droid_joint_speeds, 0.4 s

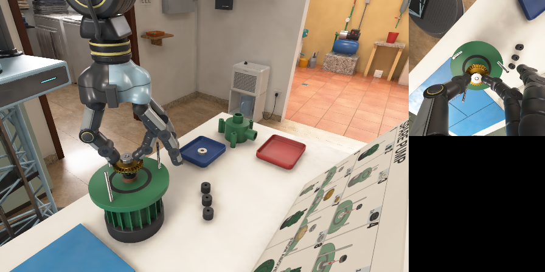R joints 41 29 41 116 -27 45 -16, 622 -82 189, 0 0 -100, 85 52 0, 21, tips 0 -25 176, 30 94 176, 0 20 177, -30 94 176. Torso joints 565. Base. Camera 896 -411 467, -29 81 -51, 94 35 3

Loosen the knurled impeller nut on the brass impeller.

[0.31, 0.19, 0.44, -0.01, -0.34, 0.15, -1.53, 0.96, 0.000, 0.000, 0.000, 0.000, 0.000, 0.000, 0.000, 0.000, 0.000, 0.000, 0.000, 0.000, 0.001, 0.000, 0.000, 0.000]
